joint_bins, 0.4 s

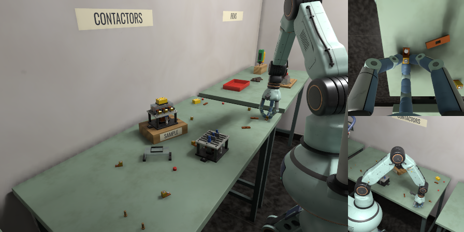R joints 58 35 111 17 38 -40, 229 -363 20, 0 13 -99, 85 -52 -7, 8, tips 0 -14 146, 11 8 147, -7 4 146. Torso joints 286. Base. Camera 3 807 512, 54 -74 -41, -81 -58 -3

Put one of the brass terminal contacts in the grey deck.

128 121 129 126 133 131 0 128 128 128 128 128 128 128 128 128 128 128 128 128
